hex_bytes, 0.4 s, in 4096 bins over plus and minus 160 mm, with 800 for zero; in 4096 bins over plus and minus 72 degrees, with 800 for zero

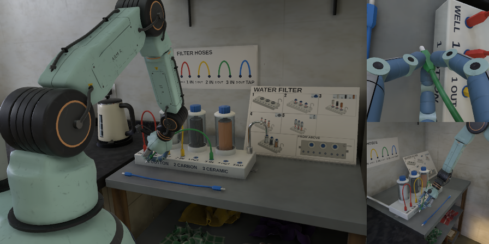R -151 436 1106, -43 74 53, 71 -9 70, 7, tips 0 -12 145, 11 6 146, -10 5 146. Base. Camera 495, -2 27 96, 100 6 0

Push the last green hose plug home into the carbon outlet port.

68394A51F7D960F853E5B800800800800800800800800800800800800
